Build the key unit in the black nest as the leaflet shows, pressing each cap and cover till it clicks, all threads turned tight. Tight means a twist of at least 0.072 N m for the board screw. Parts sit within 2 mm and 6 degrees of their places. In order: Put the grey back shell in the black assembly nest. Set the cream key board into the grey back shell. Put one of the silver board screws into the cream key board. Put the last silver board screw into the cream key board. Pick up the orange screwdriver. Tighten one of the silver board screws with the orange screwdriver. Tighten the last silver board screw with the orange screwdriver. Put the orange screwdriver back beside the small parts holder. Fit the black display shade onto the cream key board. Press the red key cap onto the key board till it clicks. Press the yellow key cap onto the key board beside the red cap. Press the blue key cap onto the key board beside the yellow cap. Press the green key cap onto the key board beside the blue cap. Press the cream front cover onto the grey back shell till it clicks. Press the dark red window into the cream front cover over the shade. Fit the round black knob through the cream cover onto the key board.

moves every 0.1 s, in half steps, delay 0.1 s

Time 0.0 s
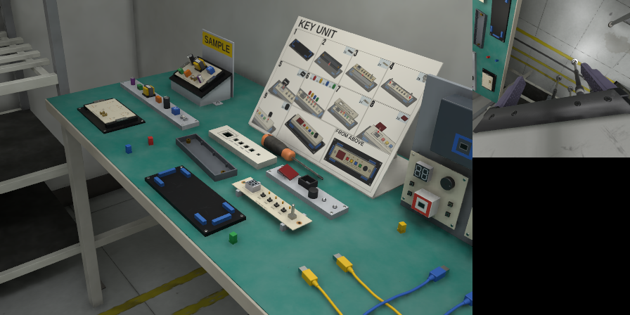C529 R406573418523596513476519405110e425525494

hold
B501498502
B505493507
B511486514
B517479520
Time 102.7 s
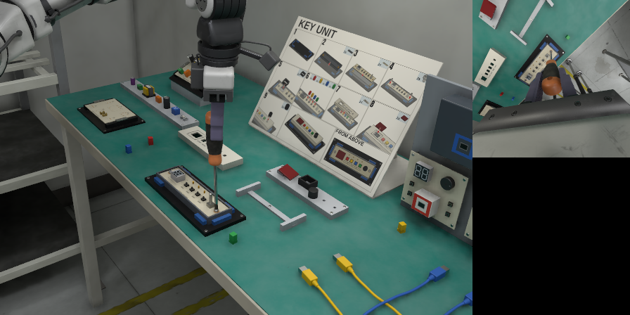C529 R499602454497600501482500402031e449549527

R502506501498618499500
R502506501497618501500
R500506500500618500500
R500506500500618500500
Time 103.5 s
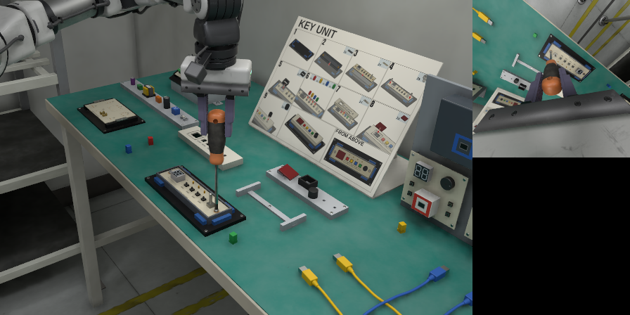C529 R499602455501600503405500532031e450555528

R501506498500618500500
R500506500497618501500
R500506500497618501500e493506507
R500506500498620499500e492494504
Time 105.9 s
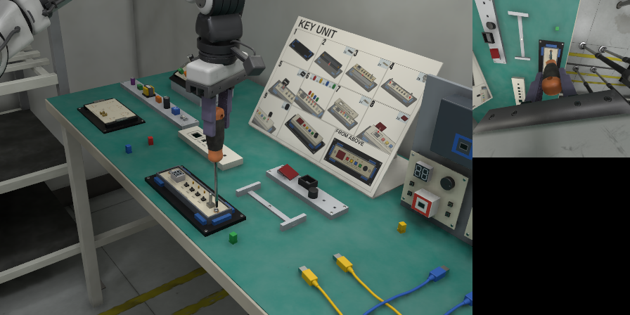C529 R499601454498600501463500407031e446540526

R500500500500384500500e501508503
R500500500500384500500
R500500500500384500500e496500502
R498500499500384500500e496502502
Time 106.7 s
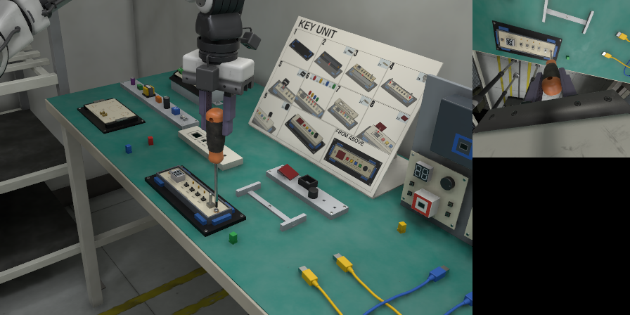C529 R499601454499600498593500463031e445541527

R500512500
hold
hold
R500506500500500500500
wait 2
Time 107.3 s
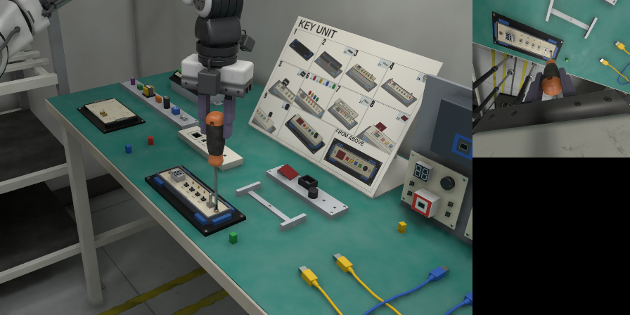C529 R499602454499600498594500465031e445541527

R500506500500546500500e508524503
R500506500500592500500
R500506500500612500500
R500506500500614500500
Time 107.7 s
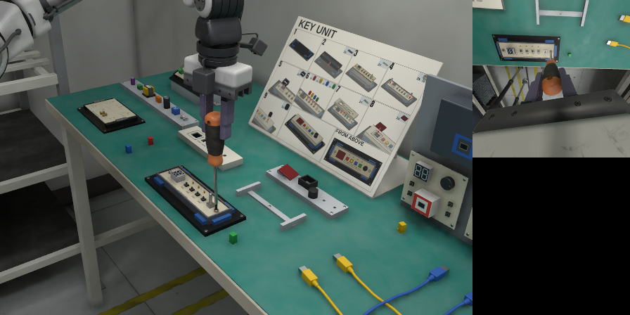C529 R499602454498600499564500423031e447546527

R500506500500616500500
R502506501500616500500e513540502
R502506501499616502500
R500506500497614501500
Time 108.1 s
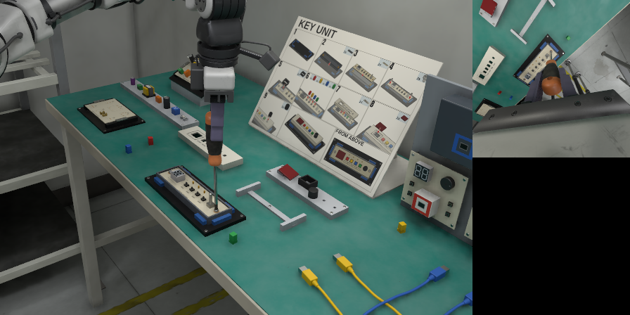C529 R499602454497600501486500401031e450553527

R500506500498614499500
R500506500498616499500
R500506500500616500500
R500506500500614500500e496494502
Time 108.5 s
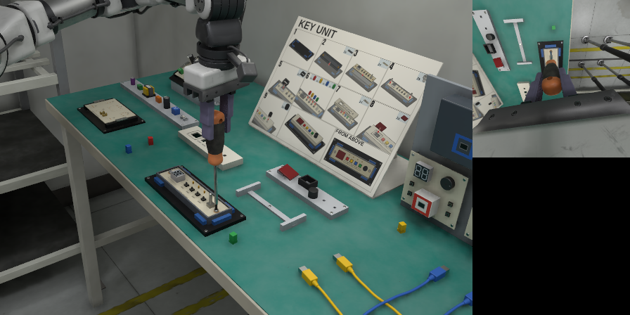C529 R499602454499600502418500443031e451557527

R502506501499614502500
R502506501499616502500
R501506498500616500500
R500506500498616499500e494502505
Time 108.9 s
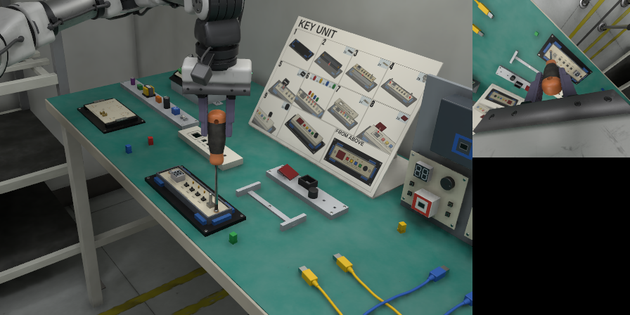C529 R499602454500600503403500522031e451558527

R500506500498614499500e492492504
R501506498500614500500
R501506498500616500500
R501506498499616502500
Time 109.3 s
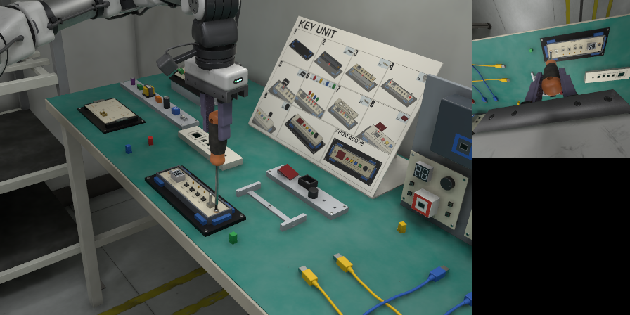C529 R499602454502600502451499587031e450558528

R500506500497614501500
R500506500497614501500e491496506
R500506500497616501500
R499506497500608500500
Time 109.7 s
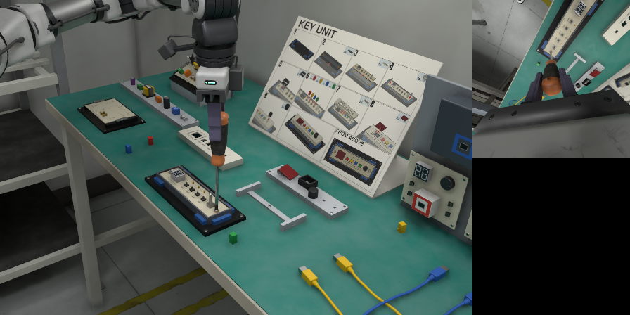C529 R499602454502600499531500595031e449559529

R499506497500570500500
hold
hold
hold
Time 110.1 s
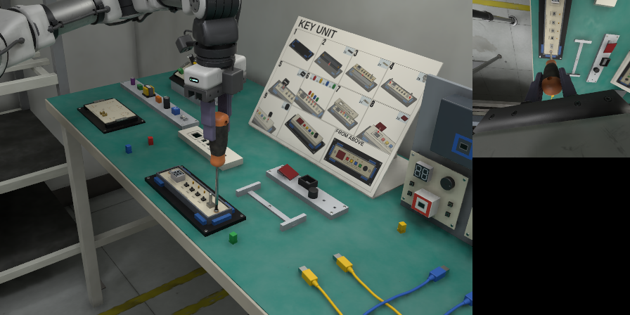C529 R499602454502600499557499582031e450561529

R500498500
R500490500500492500500
R500488500500452500500
R500492500500410500500
R500498500500390500500
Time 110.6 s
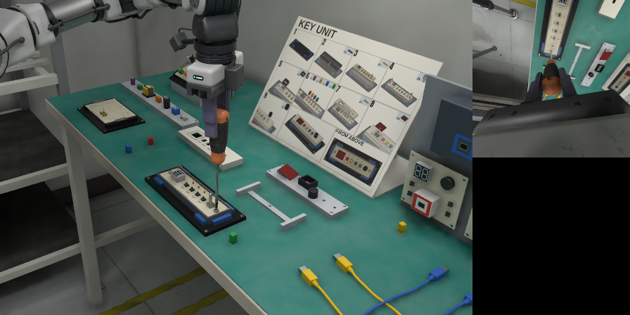C529 R499601454502600500527500596031e450557529

R501498503500384500500
R499500502500384500500
R500500500500384500500
R500500500500384500500
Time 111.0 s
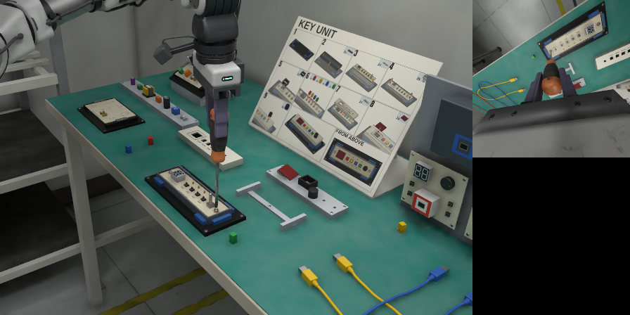C529 R499601454502600502446500584031e449551528

R500498500500384500500
R499498502500384500500
R499498502500384500500
R499500502500384500500
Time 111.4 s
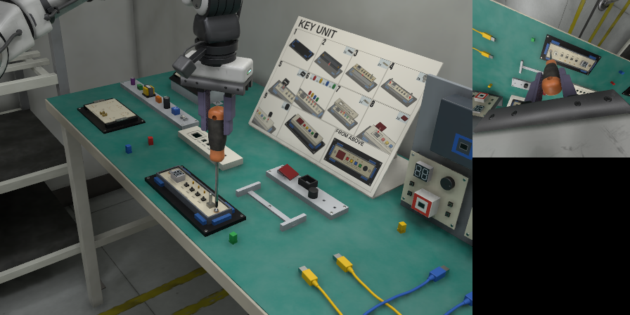C529 R499601454500600503401500514031e447544526

R500500500500384500500
R500500500500384500500e499492497
R500498500500384500500
R500500500500384500500e502506501
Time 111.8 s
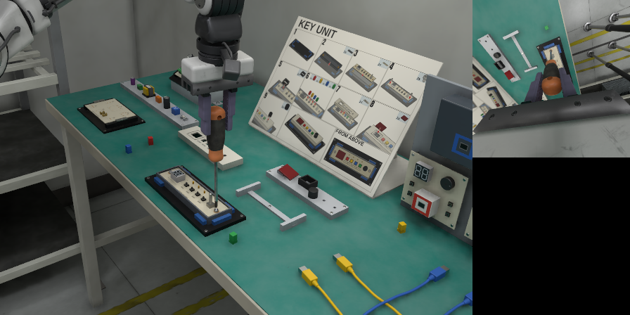C529 R499601454498600502424500435031e446539526

R500500500500384500500e498504503
R501500498500384500500e499504502
R500498500502384501500e498502503
R498500499500384500500
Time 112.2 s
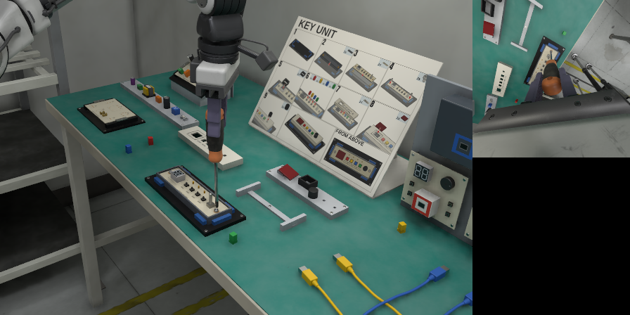C529 R499601454497600500500500400031e446540526

R498500499500384500500e499504502
R500500500502384501500e498504503
R500502500500392500500e496500502
R500508500500430500500e499510504
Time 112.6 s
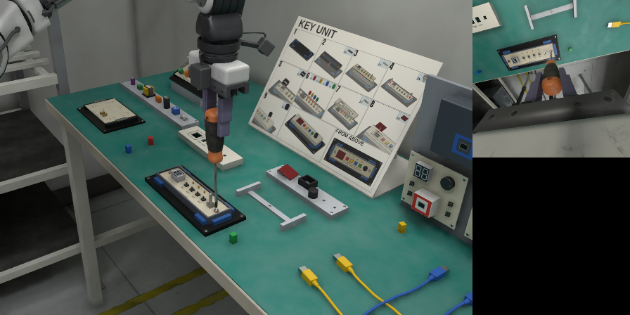C529 R499601454498600498574500433031e445540527

R498514499e507524505
R501512498e508522503
R500506500500500500500
hold
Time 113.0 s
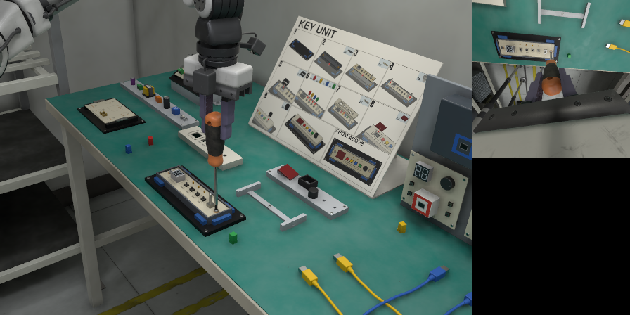C529 R499602454499600498581500442031e446543527

hold
R502504501500548500500
R500506500500596500500
R500506500500616500500
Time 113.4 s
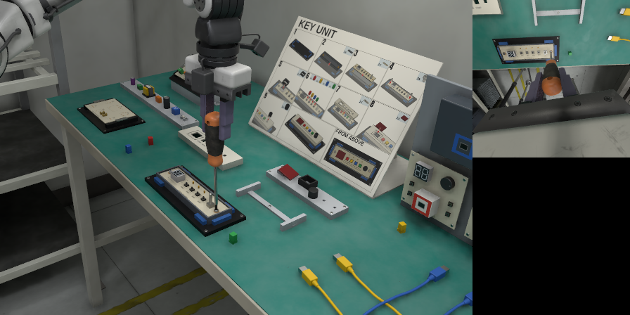C529 R499602454498600499558500419031e447546527

R500506500500618500500
R502506501500618500500e514540500
R502506501499618502500
R502506501499620502500
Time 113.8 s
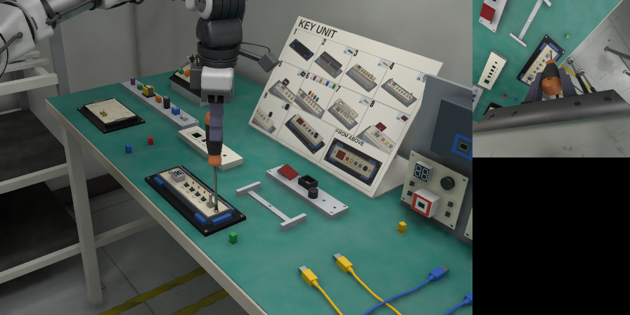C529 R499602454497600501477500403031e450553527

R500506500498620499500
R500506500498618499500
R500506500498618499500
R502506501499620502500e495494504
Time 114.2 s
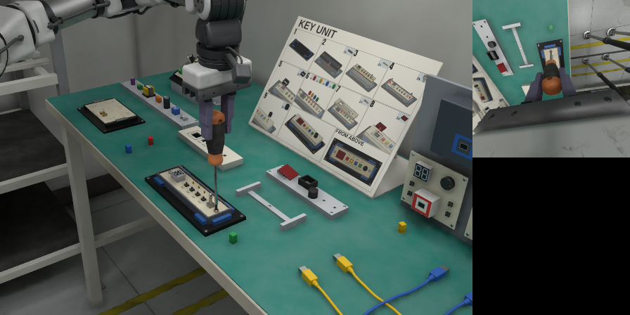C529 R499602454499600502412500453031e451557527

R501506498500614500500
R500500500500470500500e502510501
hold
hold
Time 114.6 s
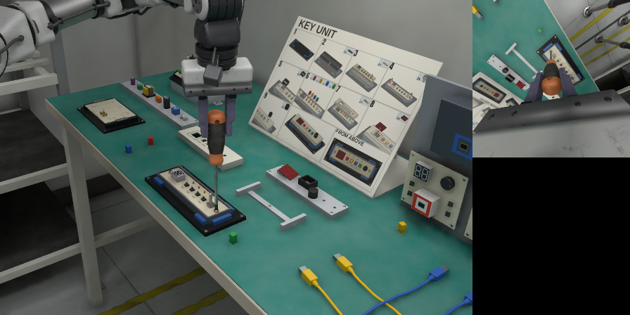C529 R499602455499600503407500464031e451557527

hold
hold
R498504499500514500500
R498506499500528500500
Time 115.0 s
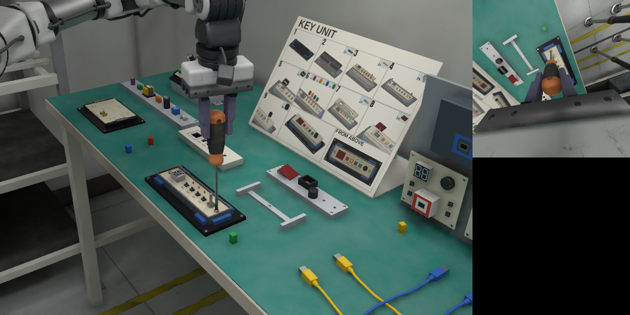C529 R499602454499600503407500464031e451557527

R498506499499534502500
R501506498499532502500e496494502
R500506500499520502500
R500506500
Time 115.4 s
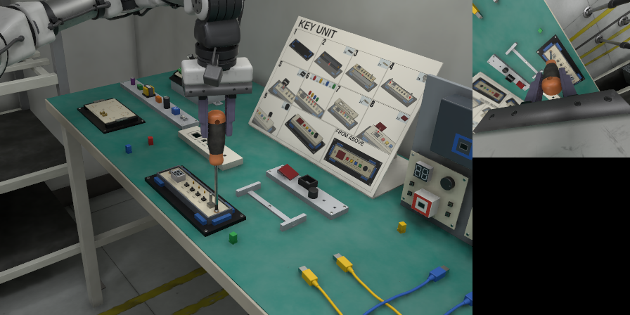C529 R499602454500600503401500483031e451556527

hold
hold
R498506499500498500500
R498506499500492500500
R500506500499492502500
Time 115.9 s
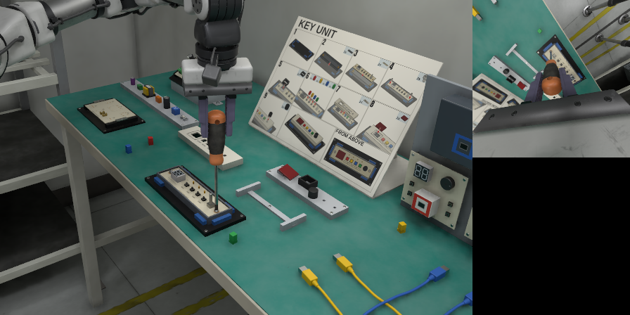C529 R499602454500600503402501482031e451556527

hold
hold
hold
R500494500500500500506
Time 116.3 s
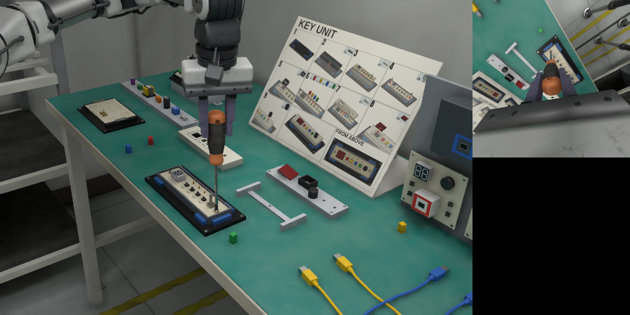C529 R499602454500600503402500479031e451556527

R500478500
R505460506496498499500
R513452516494494498500
R526466537486486495500
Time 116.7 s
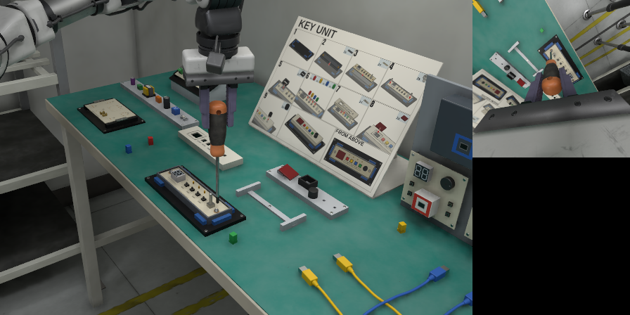C529 R500595456500600500403500477031e449553528

R538488558481480492500
R550500575475474490500
R559504584472472488500
R561504588470470487500
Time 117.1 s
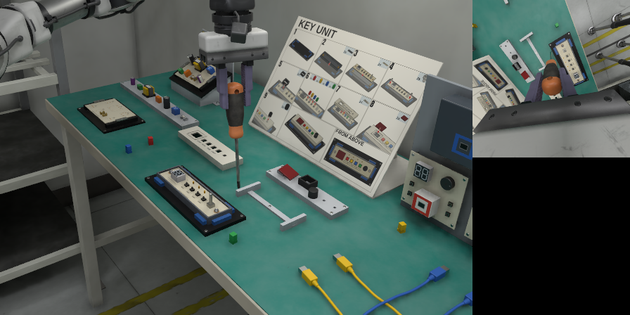C529 R510594471508598483408501460031e439561536

R561506588473470486500
R563510589474470485500
R563514589474468482500
R561516588475468480500
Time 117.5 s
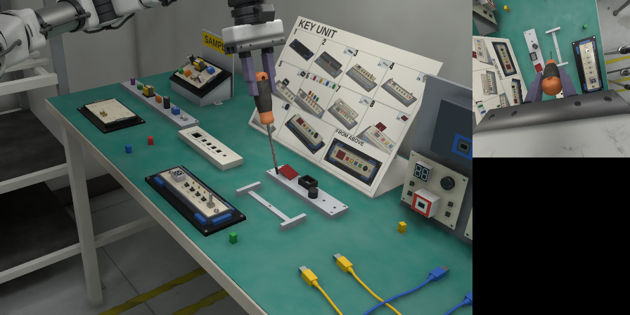C529 R523596490524591467420500440031e430572541

R559522587477470480500e471558507
R551540574482476483500e477562501
R539556556487482487500
R521562529494490491500
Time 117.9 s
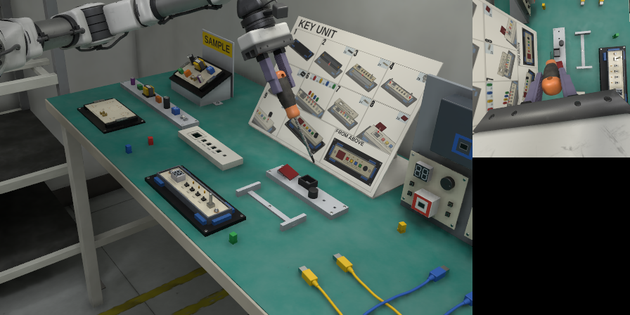C529 R534604506542582461432500427031e425584541

R508558510498496496500
R500554500
R496550502
R485546511
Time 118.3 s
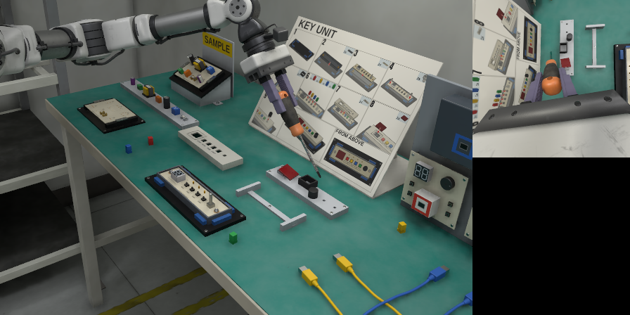C529 R535616507544581461433500426032e423591541

R473544522500500500506
R466556528
R466562528
R468566526
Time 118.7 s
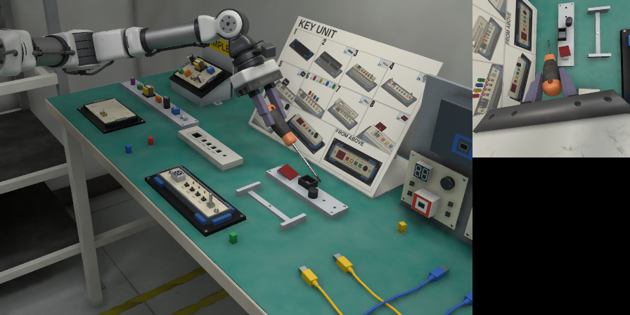C529 R528626513544581461433500425032e414598541

R471568524
R476568520
R483566515
R489552509
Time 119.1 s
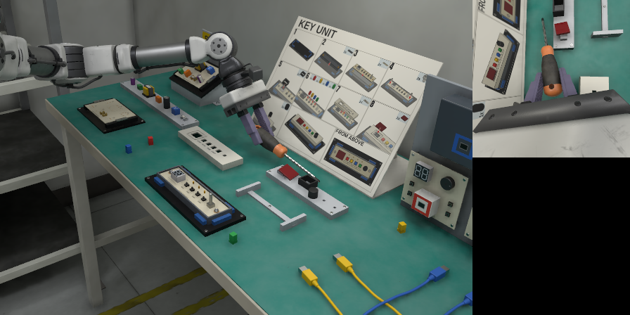C529 R523640517544580460433500426032e408605539

R494536505
R498516503
R499506502
hold
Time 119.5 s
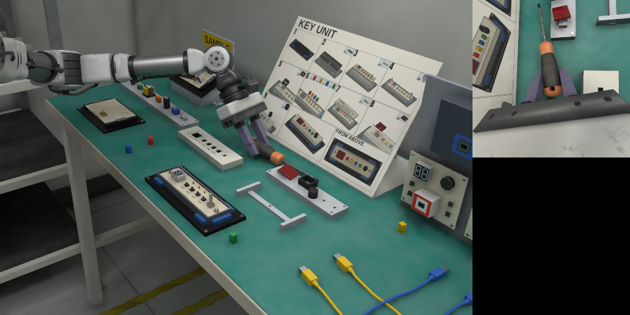C529 R522645518544580460433500426032e407607538

hold
R499500502502500501510
R499500502502500501507
R500500500
hold
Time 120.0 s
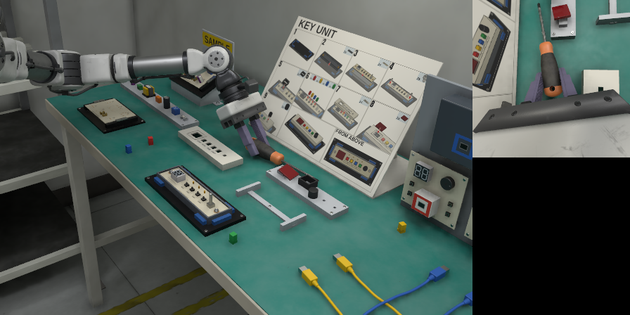C529 R522645518544580461433500426032e407607539

hold
hold
hold
hold
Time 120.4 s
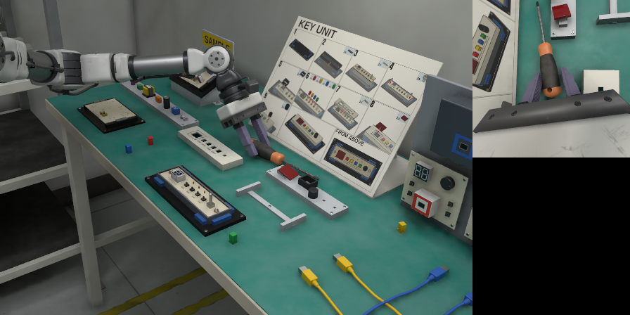C529 R522645518544581461433500425039e407607539

hold
R500488500e503502499
R500472500
R502454497
R507444490
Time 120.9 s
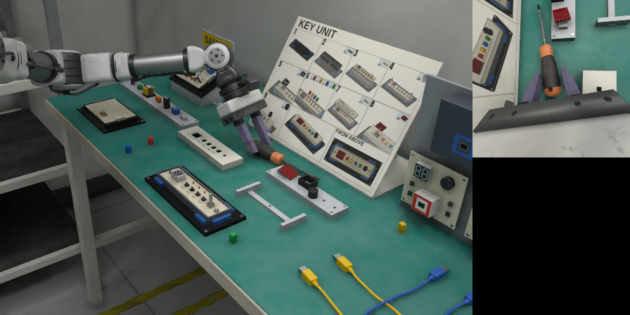C529 R522641518544581461433500425039e408605539

R519456472498504499500
R532478449497508498500
R547494428495512497500
R555500416493514495503
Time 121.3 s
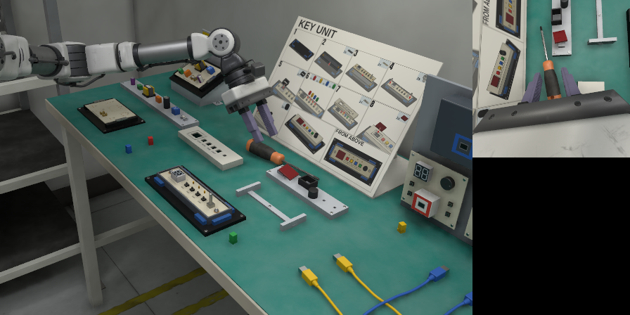C529 R527634510543580458430500428039e416603539

R558504409495514494500
R558504409495514494500
R554504414495514494500
R546504425495512497500
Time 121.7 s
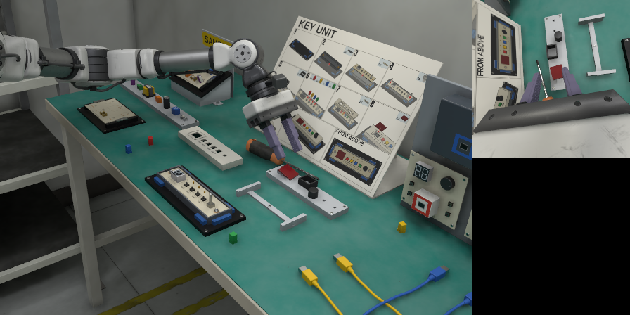C529 R540634491541576450423500436042e430604534

R533502445497508498500
R521500466498506496500
R510500485
R502500497500500500500
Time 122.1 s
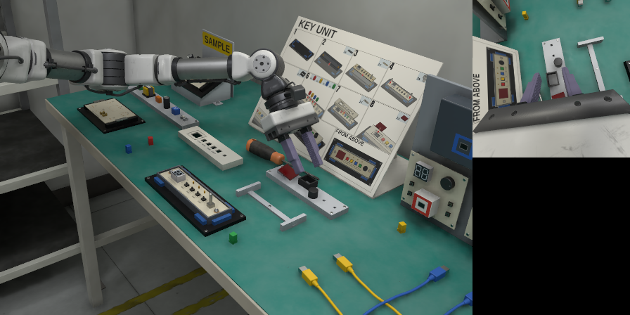C529 R546635481540574446419500441042e436604530

hold
hold
hold
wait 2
R501514503
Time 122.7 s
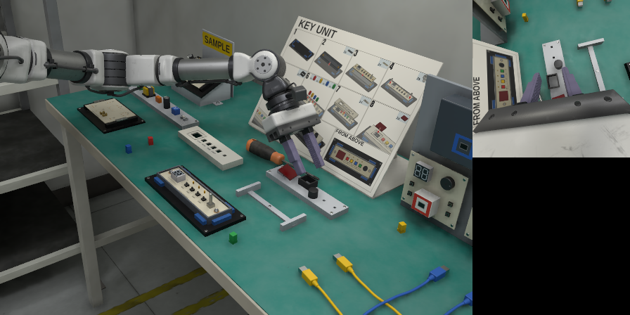C529 R546635481540574446419500441042e436604530

R500526507500498500500
R501532506
R501528503500500500480
R500520500
